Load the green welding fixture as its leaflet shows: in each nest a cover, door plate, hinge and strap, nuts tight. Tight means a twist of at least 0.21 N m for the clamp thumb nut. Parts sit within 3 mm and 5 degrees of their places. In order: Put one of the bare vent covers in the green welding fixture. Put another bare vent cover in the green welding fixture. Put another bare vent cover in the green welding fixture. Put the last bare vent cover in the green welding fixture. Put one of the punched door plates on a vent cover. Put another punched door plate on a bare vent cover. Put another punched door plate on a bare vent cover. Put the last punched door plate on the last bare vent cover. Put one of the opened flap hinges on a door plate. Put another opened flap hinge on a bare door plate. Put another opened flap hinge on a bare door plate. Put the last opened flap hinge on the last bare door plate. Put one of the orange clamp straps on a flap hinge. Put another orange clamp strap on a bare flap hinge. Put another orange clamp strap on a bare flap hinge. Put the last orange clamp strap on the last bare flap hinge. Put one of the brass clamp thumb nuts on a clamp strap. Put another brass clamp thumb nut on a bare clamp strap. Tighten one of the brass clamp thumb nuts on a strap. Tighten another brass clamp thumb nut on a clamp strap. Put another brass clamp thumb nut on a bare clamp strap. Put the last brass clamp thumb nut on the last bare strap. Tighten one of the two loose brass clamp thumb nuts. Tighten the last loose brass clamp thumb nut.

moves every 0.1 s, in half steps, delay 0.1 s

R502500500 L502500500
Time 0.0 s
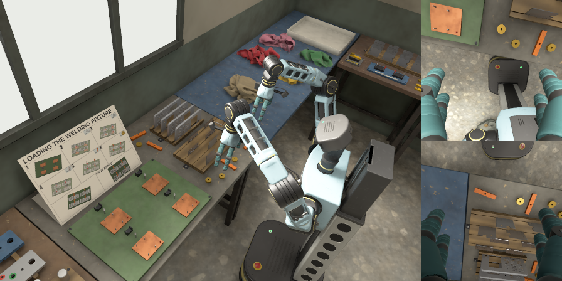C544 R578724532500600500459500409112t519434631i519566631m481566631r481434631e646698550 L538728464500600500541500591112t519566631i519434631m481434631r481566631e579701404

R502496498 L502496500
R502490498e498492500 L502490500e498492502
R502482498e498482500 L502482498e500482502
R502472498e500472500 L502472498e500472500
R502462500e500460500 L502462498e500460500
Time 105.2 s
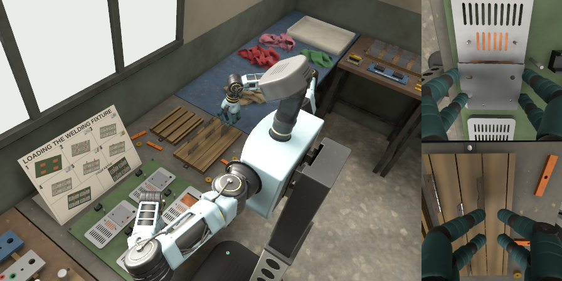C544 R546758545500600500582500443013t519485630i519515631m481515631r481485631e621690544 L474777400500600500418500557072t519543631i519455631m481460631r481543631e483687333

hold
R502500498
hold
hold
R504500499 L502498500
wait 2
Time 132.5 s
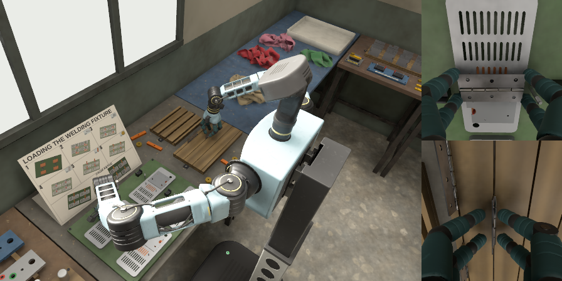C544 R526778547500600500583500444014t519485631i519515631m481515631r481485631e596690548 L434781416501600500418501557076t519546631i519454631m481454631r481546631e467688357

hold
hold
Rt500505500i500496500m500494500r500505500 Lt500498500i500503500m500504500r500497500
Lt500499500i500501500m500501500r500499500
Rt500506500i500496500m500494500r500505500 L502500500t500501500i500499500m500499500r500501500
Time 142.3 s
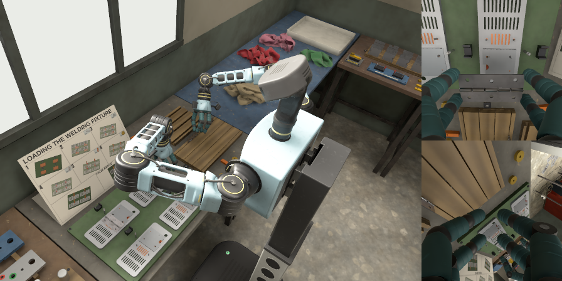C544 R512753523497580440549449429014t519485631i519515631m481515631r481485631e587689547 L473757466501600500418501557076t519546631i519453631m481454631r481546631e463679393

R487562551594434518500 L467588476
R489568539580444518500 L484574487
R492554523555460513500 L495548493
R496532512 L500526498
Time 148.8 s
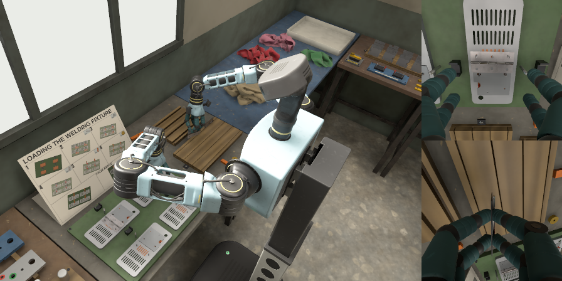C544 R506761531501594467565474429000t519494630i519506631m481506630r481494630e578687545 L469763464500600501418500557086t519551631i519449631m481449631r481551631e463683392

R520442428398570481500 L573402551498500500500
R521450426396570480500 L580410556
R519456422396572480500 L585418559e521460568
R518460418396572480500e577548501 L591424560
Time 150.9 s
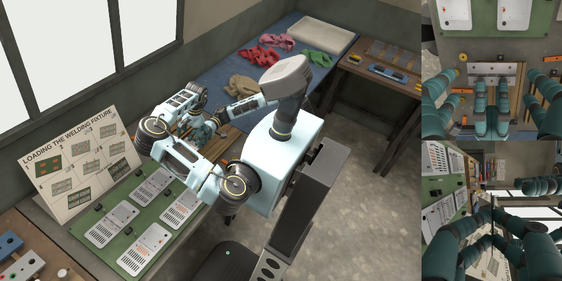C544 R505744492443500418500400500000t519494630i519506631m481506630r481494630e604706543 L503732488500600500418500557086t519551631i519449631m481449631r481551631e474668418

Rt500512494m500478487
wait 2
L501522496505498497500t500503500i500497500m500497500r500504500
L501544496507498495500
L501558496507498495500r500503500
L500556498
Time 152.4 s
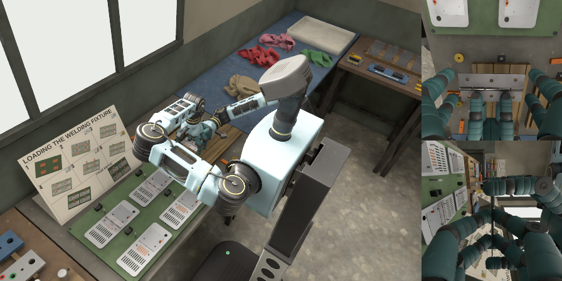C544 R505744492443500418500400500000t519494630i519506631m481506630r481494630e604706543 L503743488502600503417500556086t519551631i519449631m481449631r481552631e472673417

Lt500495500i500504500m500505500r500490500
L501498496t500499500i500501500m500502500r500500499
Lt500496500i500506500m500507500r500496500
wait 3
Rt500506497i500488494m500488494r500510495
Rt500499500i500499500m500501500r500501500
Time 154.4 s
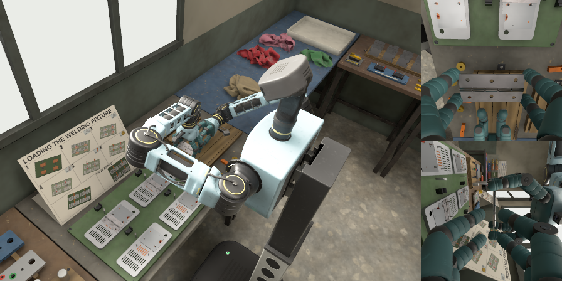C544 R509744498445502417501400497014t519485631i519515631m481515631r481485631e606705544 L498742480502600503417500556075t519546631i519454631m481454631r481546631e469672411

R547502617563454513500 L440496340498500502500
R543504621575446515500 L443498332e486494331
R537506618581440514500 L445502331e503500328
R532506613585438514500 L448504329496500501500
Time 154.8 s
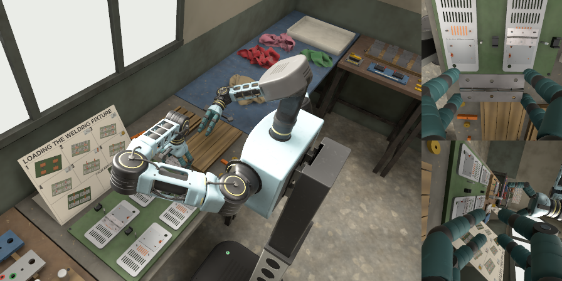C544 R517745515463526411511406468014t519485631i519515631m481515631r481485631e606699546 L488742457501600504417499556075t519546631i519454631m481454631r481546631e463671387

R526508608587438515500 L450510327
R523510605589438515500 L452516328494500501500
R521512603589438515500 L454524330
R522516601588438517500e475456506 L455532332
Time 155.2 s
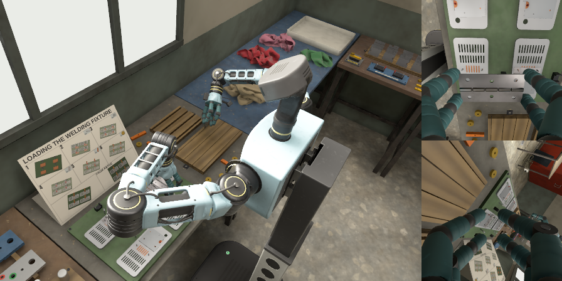C544 R522747532487562423533429438014t519485631i519515631m481515631r481485631e599693547 L480744431501600503417499556075t519546631i519454631m481454631r481546631e467674358

R521522603588436517500e485464504 L457546337
R523530605590436517500e497470504 L460562341
R523542605588438517500e512476502 L464584354496500501500
R521558605586440517500e518488501 L469610373
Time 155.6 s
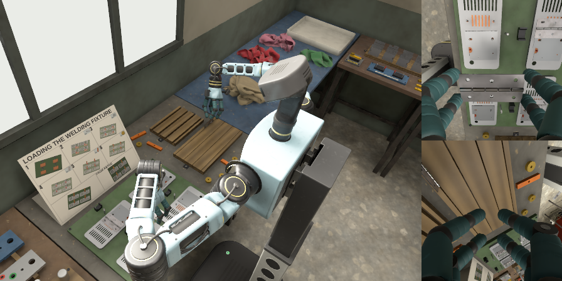C544 R526752548500590456560465428014t519485631i519515631m481515631r481485631e597688548 L472751407501600502417500556075t519546631i519454631m481454631r481546631e482682334

R519570590575448515500 L478622403
R513578567561458510500 L486620437
R509570540541470507500 L494596464
L499560484
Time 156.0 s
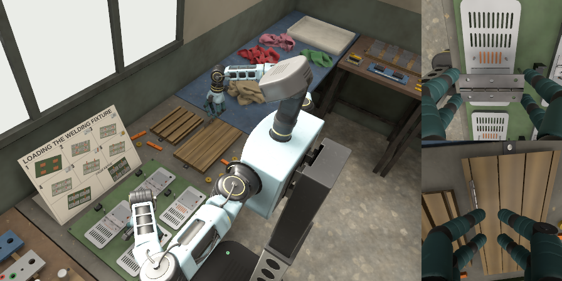C544 R529762562501600492579494439014t519485631i519515631m481515631r481485631e600687548 L468768393501600501417500556075t519546631i519454631m481454631r481546631e493686325

R503524507 L501530492498500502500
hold
R502502500
hold
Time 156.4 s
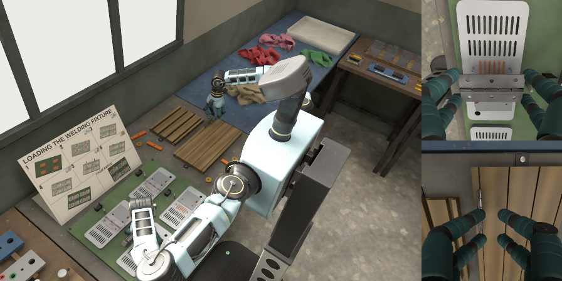C544 R529767564500600499582499443014t519485631i519515631m481515631r481485631e600688548 L468774392500600500417500556075t519546631i519454631m481454631r481546631e491686326

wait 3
R502500500 L502498500
hold
R502500500502500500500
hold
hold
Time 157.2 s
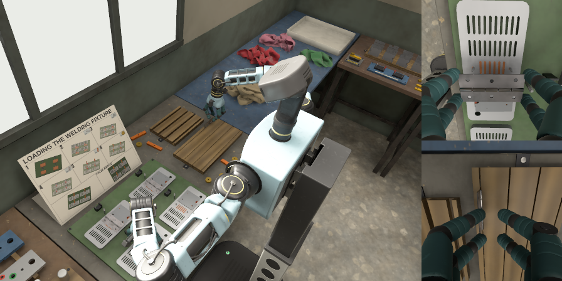C544 R529767564500600500582500443014t519485631i519515631m481515631r481485631e600688548 L468774392500600500417500556075t519546631i519454631m481454631r481546631e491686327

hold
R487510508 L502506500500502500500
R473524514 L502514500
R471542517 L500524498502502498500
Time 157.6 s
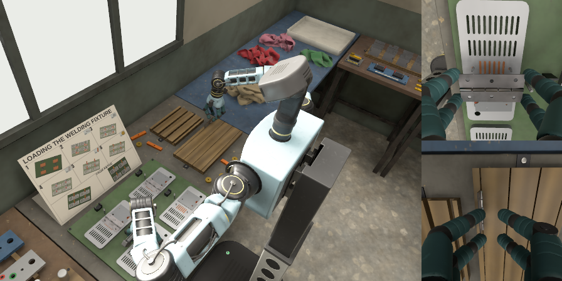C544 R529767564500600500582500443014t519485631i519515631m481515631r481485631e600688548 L468774392500600500417500556075t519546631i519454631m481454631r481546631e491686327

R475552514 L500528498
R487556508500500502500 L502530498
R495550503 L502530498
R500534500
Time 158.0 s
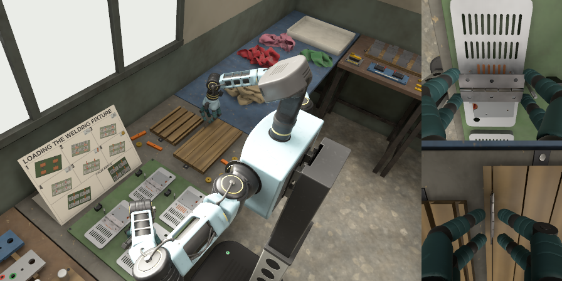C544 R524774567500600500582500443014t519485631i519515631m481515631r481485631e593692547 L468778392501600501418501557075t519546631i519454631m481454631r481546631e489686328

R502518500 L502512500
hold
hold
hold
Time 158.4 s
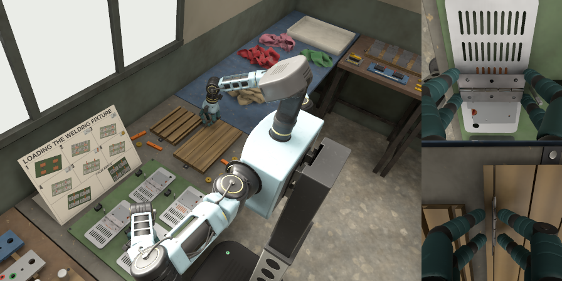C544 R524779567500600500582500443014t519485631i519515631m481515631r481485631e592694547 L468781392501600501418500557075t519546631i519454631m481454631r481546631e488686329

hold
Rt500506500i500495500m500495500r500506500 Lt500498500i500503500m500503500r500498500
Lt500501500i500501500m500501500r500501500
Rt500506500i500495500m500495500r500506500 Lt500502500i500498500m500498500r500502500
Rt500506500i500495500m500495500r500506500 L502500500t500504500i500496500m500496500r500505500
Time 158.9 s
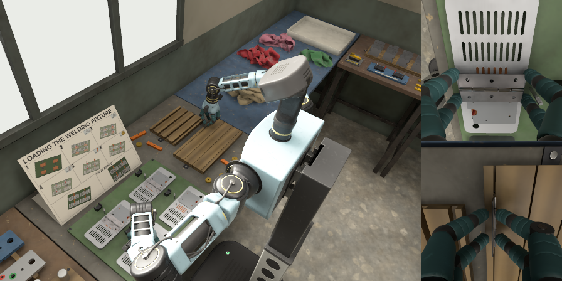C544 R524779567499600500582500443005t519490631i519511631m481511631r481490632e592694547 L468781392501600501418500557077t519547631i519453631m481453630r481546631e488686329

Rt500505500i500495500m500495500r500506500 Lt500504500i500495500m500495500r500505500
Ri500495500m500495500 Lr500505500
Rt500504498i500495498m500495498r500506497 Lt500502500i500498500m500498500r500505500
Rt500510495i500486493m500486493r500514492 Lr500505500
Rt500515491i500478487m500478487r500522486 Lr500506499
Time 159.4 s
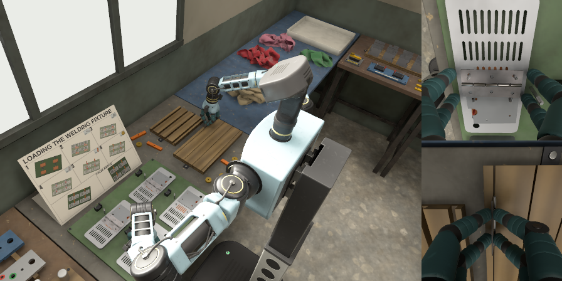C544 R524779567499600500582500443000t519494631i519508632m481508632r481494632e592694547 L468781392501600501418500557086t519551631i519449631m481449631r481549631e487686329

Rt500515491i500477486m500477486r500523486
Lr500506499
Rr500522487 L500500502r500506499
L502500502r500507499
L503500505
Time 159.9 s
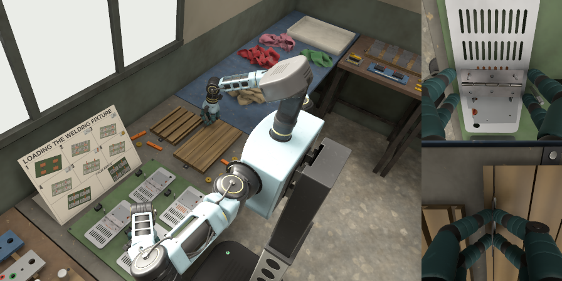C544 R524779567500600500582500443000t519496630i519507631m481507631r481495631e592694547 L468781392501600501418500557086t519551631i519449631m481448631r481550631e487686329

Lr500506498
hold
Lr500500499
Lr500497501
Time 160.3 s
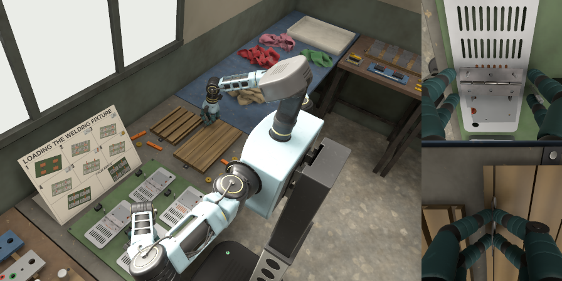C544 R524779567500600500582500443000t519496630i519507631m481507631r481495631e592694547 L468781393501600501418500557086t519551631i519449631m481448631r481556630e487686330

Lr500495501
Lr500496501
hold
R500486498 L502484500
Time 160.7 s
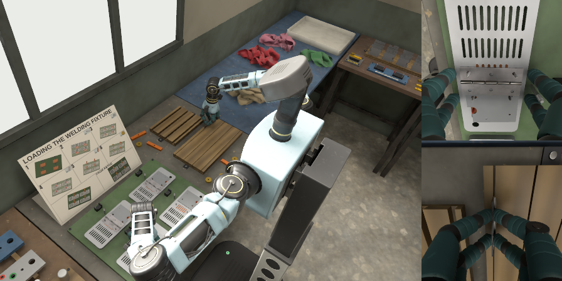C544 R524779567500600500582500443000t519496630i519507631m481507631r481495631e592694547 L469781393501600501418500557086t519551631i519449631m481448631r481552631e487686330

R500466498 L502454500
R499436494492506499500 L505416509
R499408482478516496500 L510380524
R498394461461528491500 L518364550
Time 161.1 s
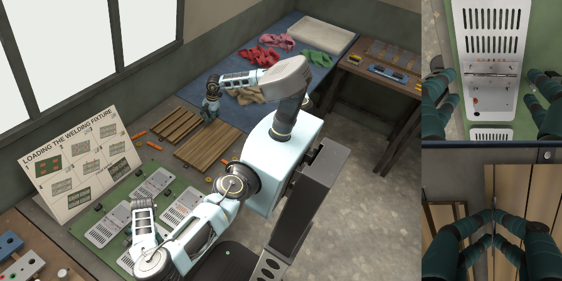C544 R524774567500600498582499442000t519496630i519507631m481507631r481495631e593692547 L469774394501600501418500557086t519551631i519449631m481448631r481552631e489686328

R495394436445540489500t500513493 L529366578
R490404413431548486500 L537380604498500500500m500501500
R487420396422554483500 L546396625
R486436388414558481500 L549412640
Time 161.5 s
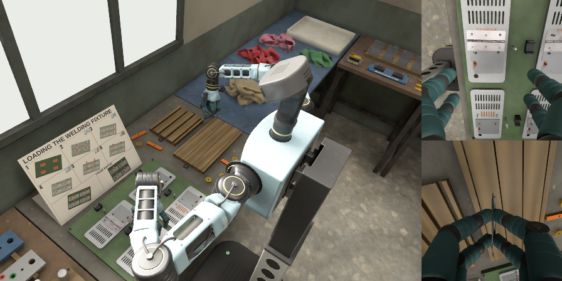C544 R523758557501596472568479430000t519495630i519507631m481507631r481495631e593689548 L473754405500600501418500557086t519551631i519449631m481449631r481552631e487684329

R487448386412560481500e496516497 L556424649
R487458384410562483500 L559436656500500500500
R487466384410562483500 L561444658
R487472384410564483500 L562454663
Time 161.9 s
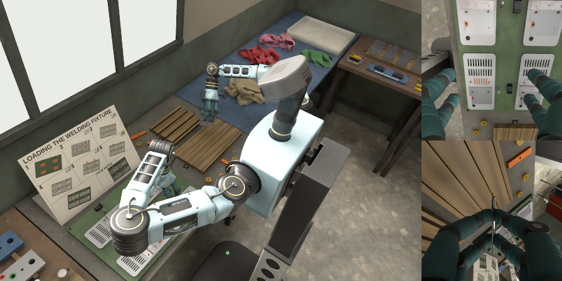C544 R520750539493575434542442430000t519495630i519507631m481507631r481495631e593691547 L480743427500600500418500557086t519551631i519449631m481449630r481552631e470678349

R484476380410564483500 L562460665
R480480375410564483500 L563466665e480472689
R477484370410562483500 L563470665502500500500
R472486367414558483500 L563474665
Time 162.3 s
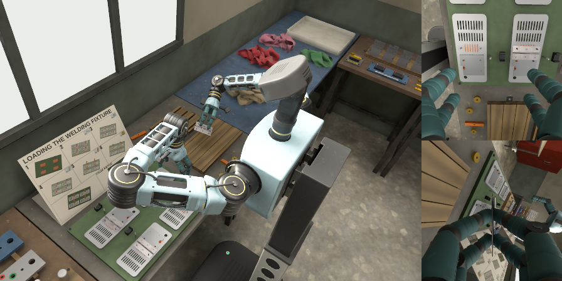C544 R515746517468535412515410459000t519495630i519507631m481507631r481495631e601698546 L490736455500600499418501557086t519551631i519449631m481449630r481552631e463672385

R466490364422554483500 L563478667
R460492374436546485500 L561482658
R458496387451534488500 L555486643
R464498415469522493500 L544490611
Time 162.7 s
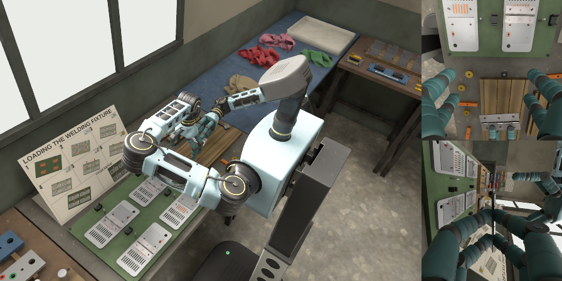C544 R509744498448506415502400492000t519495630i519507631m481507631r481495631e605705544 L499733479500600498418501557086t519551631i519449631m481449630r481552631e469671410

R477500445 L529494568
hold
hold
R499498492500502500500
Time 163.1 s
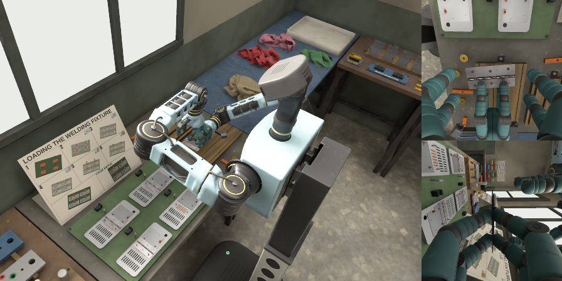C544 R506744492444500417500400500000t519495630i519507631m481507631r481495631e604708543 L503733488500600499418501557086t519551631i519449631m481449630r481552631e473671418

hold
hold
hold
L503522496502490500500t500503500i500497500m500496500r500503500
L503542494502482500500
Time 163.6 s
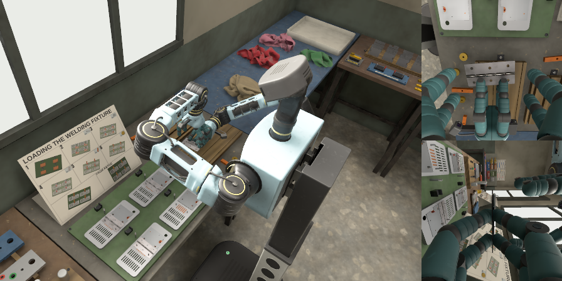C544 R505744492443500418500400500000t519495630i519507631m481507631r481495631e604708543 L503733488500600500418500557086t519551631i519449631m481449630r481552631e473672418

L503556494502482500500
L501554494
L501540496500494500500
hold
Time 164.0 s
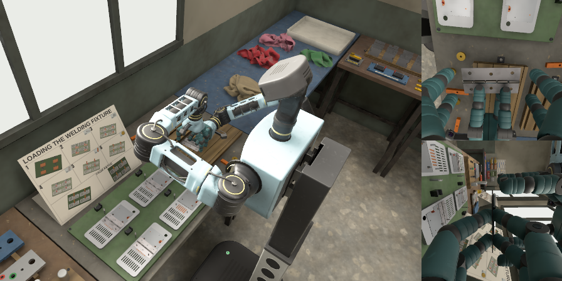C544 R505744492443500418500400500000t519495630i519507631m481507631r481495631e604708543 L503740488500600500413500550092t519554631i519446631m481446631r481554631e473674419

hold
hold
hold
hold
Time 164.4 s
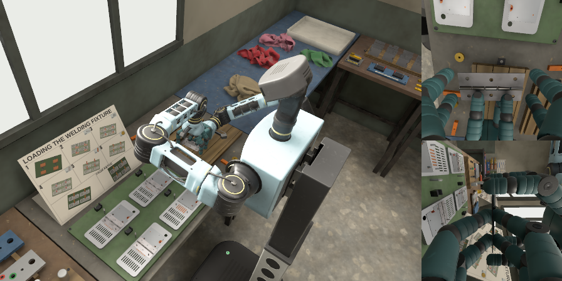C544 R505744492443500418500400500000t519495630i519507631m481507631r481495631e604708543 L503742488500600500413500549092t519554631i519446631m481446631r481554631e473676419

hold
hold
L501498494
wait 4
Lt500488500i500512500m500513500r500487500
hold
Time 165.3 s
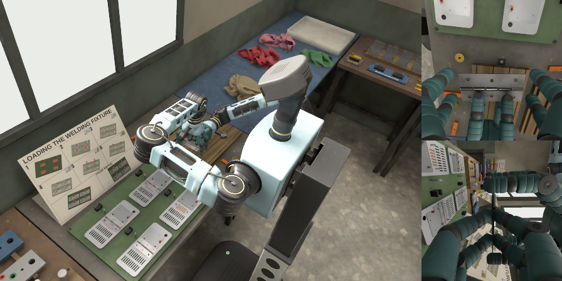C544 R505744492443500418500400500000t519495630i519507631m481507631r481495631e604708543 L503742488500600500413500549092t519554631i519446631m481446631r481554631e472676419

Lt500489500i500512500m500512500r500488500
Lt500498500i500503500m500504500r500497500
R500500498 Li500503501m500505501r500497501
hold
Lm500504501
Rt499512494m500477486 Li500503500
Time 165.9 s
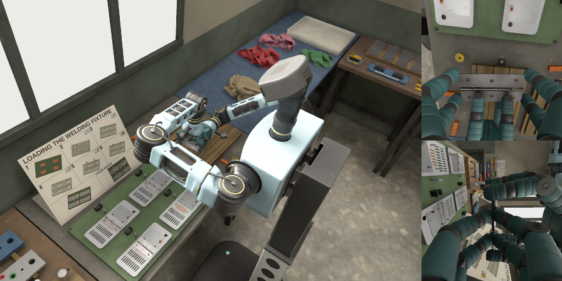C544 R505744492443500418500400500000t519495630i519507631m481507631r481495631e604708543 L503742488500600500413500549077t519546631i519454632m481454631r481547631e472676419

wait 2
Rt500506497i500488494m500488494r500512494
Rt501500500i500501500m500501500r500501500
Rt500498500i500502500m500502500r500498500
Rt500496500i500504500m500504500r500496500
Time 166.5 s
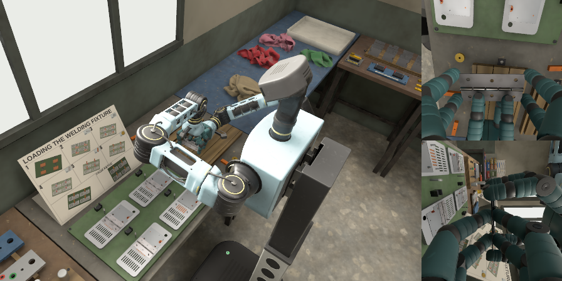C544 R505744492443500418500400500000t519494631i519508631m481508631r481494631e604708543 L503742488500600500413500549076t519546631i519454631m481454631r481547632e472676419

Rt500489500i500510500m500510500r500488500
Rt500486500i500513500m500513500r500485499
Rt500490500i500509500m500509500r500489499
Rm500504500r500495500
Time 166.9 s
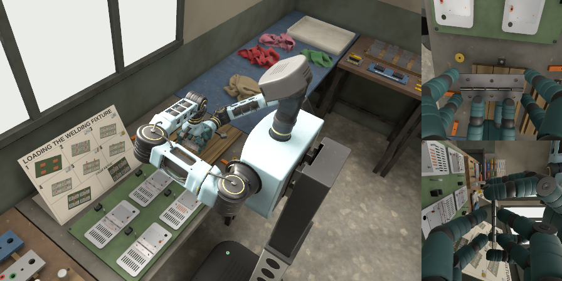C544 R505744492443500418500400500016t519484631i519516631m481516631r481485631e604708543 L503742488500600500413500549077t519546631i519453631m481454631r481547632e472676419

hold
hold
R507498507 L495500491
R518498523 L489500480
R532498548512492504500 L482500462
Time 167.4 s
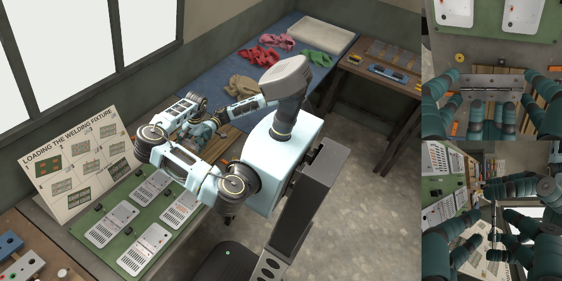C544 R506744492443500418500400500025t519479631i519521631m481520631r481480631e604708543 L503742488500600500413500549077t519546631i519453631m481454631r481547632e472676418

R544496574531476509500 L477502441
R548492589556456518500 L477508419500502500500
R543490594576438521500e466446519 L483518398500504500500
R536490589589428525500e450444518 L489528383500506500500
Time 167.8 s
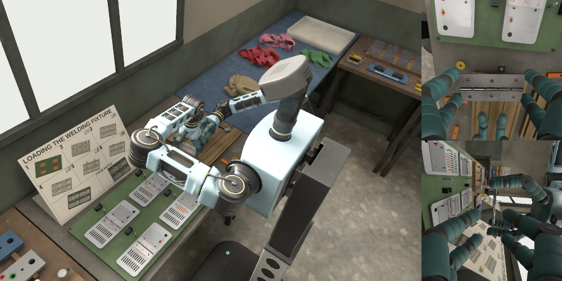C544 R512743501451508413505401488025t519479631i519521631m481520631r481480631e606704544 L500743481500600500413499549077t519546631i519453631m481454631r481547632e469675412

R528492584597422526500 L497536376500506500500
R526492577601420527500 L501544372498506500500
R524492575603420527500 L507550375498506498500
R522494573603420527500 L510560380498508498500e489516409
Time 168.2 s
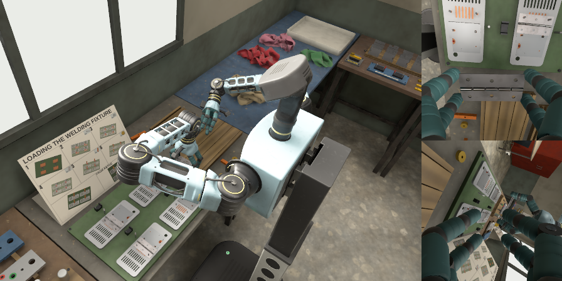C544 R518743516484551415533422447025t519479631i519521631m481520631r481480631e599693547 L498749461499600501415499552077t519546631i519453631m481454631r481547632e463677393

R522496573603420527500 L511570386e493522412
R524502573603420527500 L511580398498506500500
R526508575603420529500 L510590415498506500500
R522524573599424529500 L508592439
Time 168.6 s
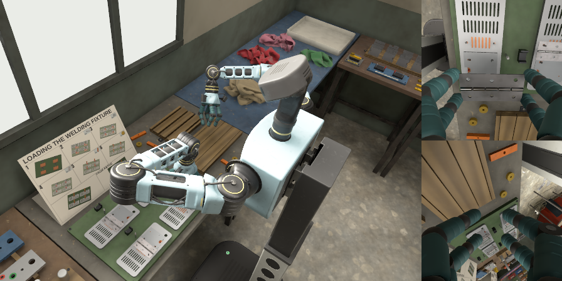C544 R522744526502584445563456436025t519479631i519521631m481520631r481480631e597688548 L499758446500600501416499555077t519546631i519453631m481454631r481547632e462680383

R520544564589432525500 L506586463
R514548547568446520500 L505566481500502500500
R509536528543466511500 L503540492
hold
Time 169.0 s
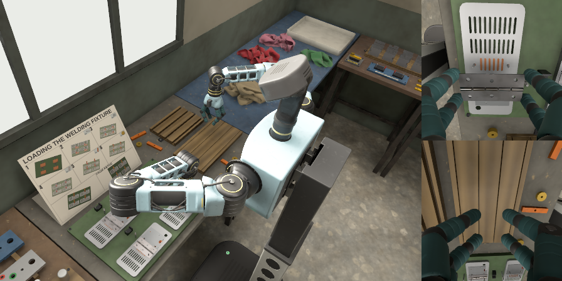C544 R525750537502600490587494452025t519479631i519521631m481520631r481480631e600685548 L500771439500600500417500556077t519546631i519453631m481454631r481547632e462686379

hold
hold
hold
hold
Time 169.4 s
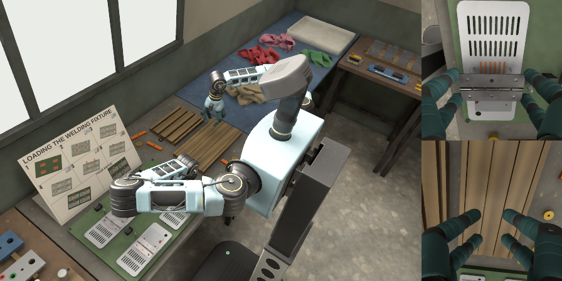C544 R526753539500600500591500458025t519479631i519521631m481520631r481480631e601686548 L500774438500600500418500557077t519546631i519453631m481454631r481547632e462688379

hold
hold
L502500500
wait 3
L500506498502500498500
L501514496505500497500
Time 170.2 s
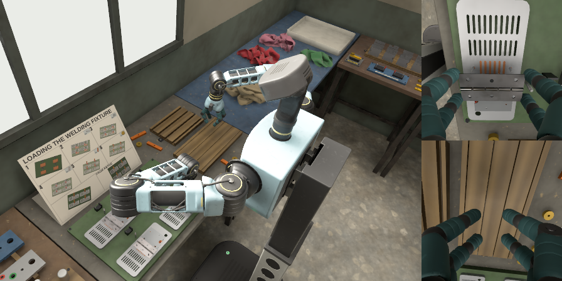C544 R526753539500600500591500458025t519479631i519521631m481520631r481480631e601686548 L500774439500600500418500557077t519546631i519453631m481454631r481547632e462688380

L501522496
L501528496
L500530498502500498500
L502530498
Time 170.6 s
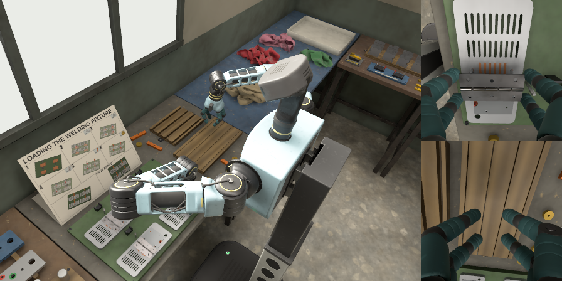C544 R526752539500600500591500458025t519479631i519521631m481520631r481480631e601686548 L500777438502600502418500557077t519546631i519453631m481454631r481547632e462689379

L502522498
hold
hold
L500502498
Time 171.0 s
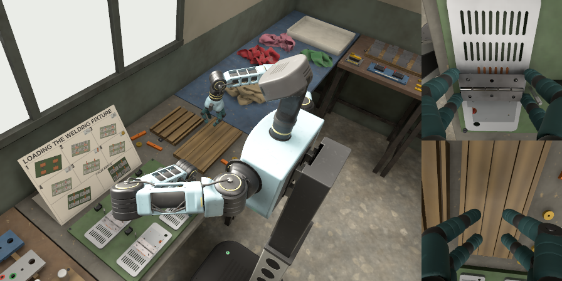C544 R526753539500600500591500458025t519479631i519521631m481520631r481480631e601686548 L500781438502600503418500557077t519546631i519453631m481453631r481546632e463691379

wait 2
Lt500499500i500502500m500502500r500499500
Lt500501500i500501500m500501500r500501500
Lt500502500i500498500m500498500r500502500
L500500500t500504500i500496500m500496500r500504500
Lr500504500
Lm500498500
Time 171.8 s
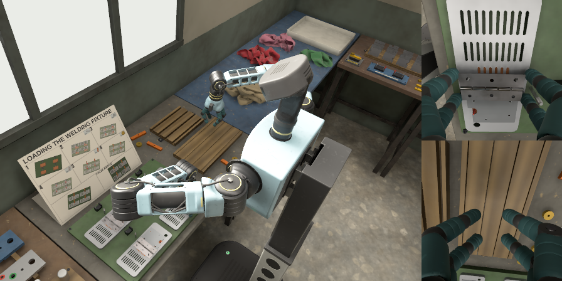C544 R526753539500600500591500458025t519479631i519521631m481520631r481480631e601686548 L500781438502600503418500557080t519548631i519452631m481451631r481547632e463692379

Li500499500r500505500
hold
Lr500506499
L502500500r500506499
L502500502r500506499
L503500505r500506499
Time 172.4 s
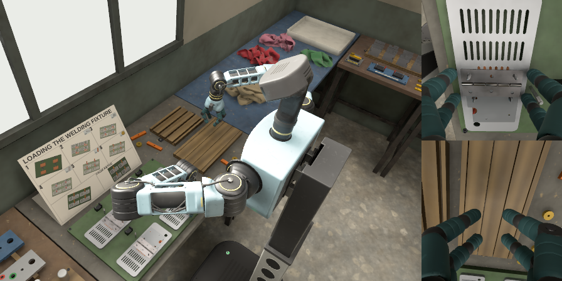C544 R526752539500600500591500458025t519479631i519521631m481520631r481480631e601686548 L500781439502600503418500557084t519550631i519450631m481450631r481549632e463692379

Lr500506499
hold
Lr500501500
L502500498r500498500
Lr500497500
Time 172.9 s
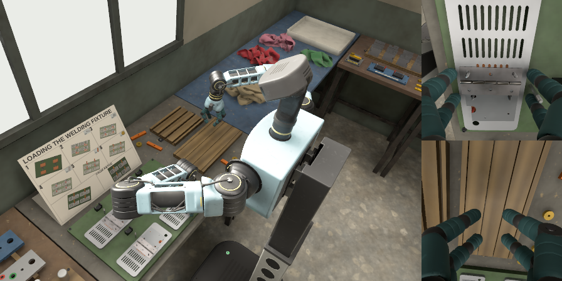C544 R526753539500600500591500458025t519479631i519521631m481520631r481480631e601686548 L501781439502600503418500557084t519550631i519450631m481450631r481553631e463692380

Lt500501500r500497500
Lr500497500
R503502492 L500488498t500487500i500511500m500511500r500489500e498488502
R511508484500502500500 L502464498t500487500r500488500e496476497
R519514473500508500500 L503434505500508500500t500488500i500511500m500511500r500489500e496460499
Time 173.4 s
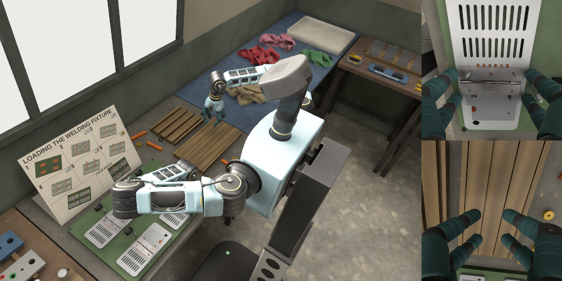C544 R526753539500600500591500458025t519479631i519521631m481520631r481480631e601686548 L501780439502600503418500557074t519544631i519454631m481454631r481546631e463692380

R527520462500512500500 L508404515500522500500t500488500i500511500m500511500r500489500
R533526449500518500500 L514404535498546502500t500488500i500511500m500511500r500488500
R539534438500526500500 L522428561498574502500t500488500i500512500m500512500r500488500
R544538430500532500500e516506499 L529458578498598502500t500488500i500512500m500512500r500488500
